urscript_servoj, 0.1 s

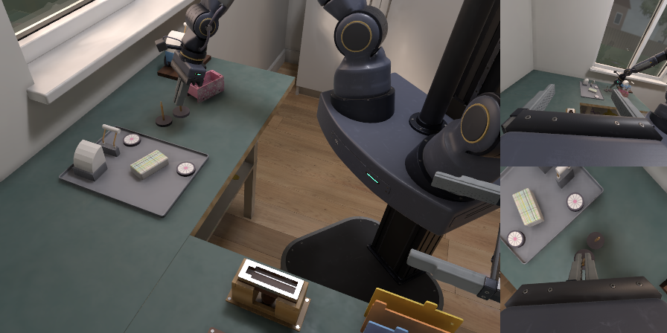R joints 50 31 22 107 137 -20 -3, 464 -418 85, 37 2 -93, 5 -100 0, 5. L joints 65 11 14 109 63 91 54, 385 329 359, 57 -82 -7, -81 -57 15, 110. Torso joints 529. Camera 721 499 724, -34 -64 -69, -89 45 3
servoj([0.8772, 0.5437, 0.3855, 1.8618, 2.3874, -0.3524, -0.0474]) # right
rq_move(243) # right
servoj([1.1408, 0.1839, 0.2367, 1.9101, 1.0992, 1.5890, 0.9453]) # left
rq_move(0) # left
set_torso([0.529])

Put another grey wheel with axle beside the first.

servoj([1.0323, 0.5929, 0.4483, 1.8213, 2.4076, -0.3473, -0.1867]) # right
rq_move(255) # right
servoj([1.1405, 0.1840, 0.2368, 1.9104, 1.0998, 1.5877, 0.9452]) # left
